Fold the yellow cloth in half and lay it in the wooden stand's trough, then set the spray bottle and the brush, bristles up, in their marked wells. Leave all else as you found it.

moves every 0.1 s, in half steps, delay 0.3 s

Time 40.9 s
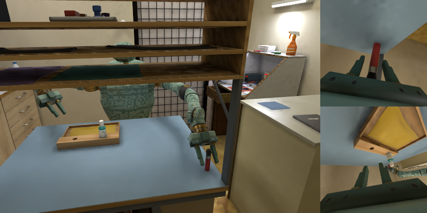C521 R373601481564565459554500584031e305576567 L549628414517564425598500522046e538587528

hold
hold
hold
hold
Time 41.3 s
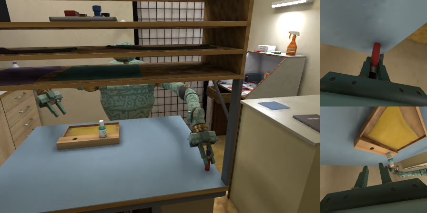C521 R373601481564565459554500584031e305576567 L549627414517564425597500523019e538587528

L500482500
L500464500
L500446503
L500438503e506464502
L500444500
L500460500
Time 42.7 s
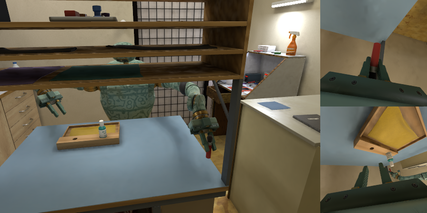C521 R373601481564565459554500584031e305576567 L549612414517564425597500522019e539579528

B490463497
B489458498
B488456498
B489459497
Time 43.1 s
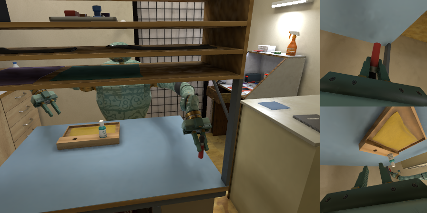C521 R361600482564565459555500584031e293576569 L536612415517564425598500522019e526579529

B490465498
B493473499
L504500501 B496485499
hold
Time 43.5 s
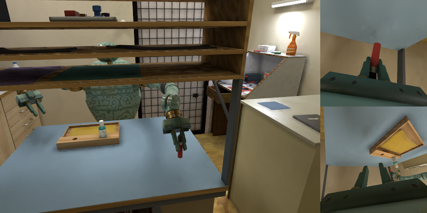C521 R343601484563565458555500583031e279576570 L518612415517564425598499521019e511579529

R506498502500500500500
L503498502499502502500
hold
L499498502500500500500
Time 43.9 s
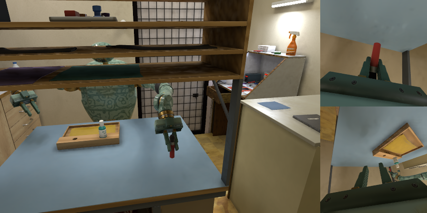C521 R338600484563565458555500583031e271576571 L512612415516564425598500521019e503579529

hold
R500498500
hold
hold
L498476503
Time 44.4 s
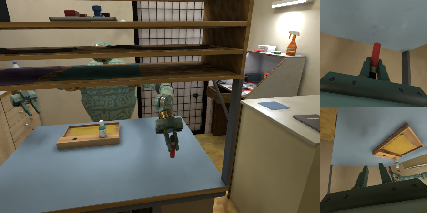C521 R338601484564565458555500583031e271576571 L512612415516564425598500521019e504579530

L491454505500502500500
L459448516500506500500
L428458530500510500500
L408472539500512500500
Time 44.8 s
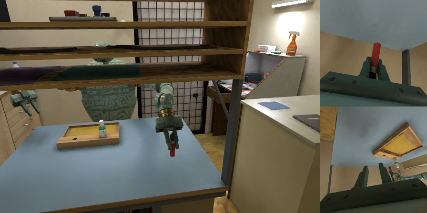C521 R338601484564565458555500583031e271576571 L512609416516564425598500520019e504578530

L400486543502514501500e525478520
L395494542502514501500
L394498544502514501500
L394500544502514501500
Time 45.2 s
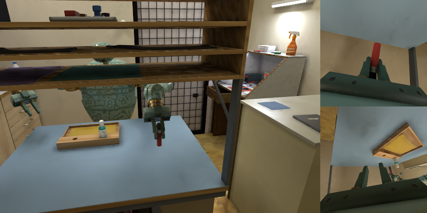C521 R338601484564565458555500583031e271576571 L493601423509564424599500512019e511572534

L397500543502514501500
L394498544500516500500
L394498544500516500500e482486491
L394500544500514500500e474484487
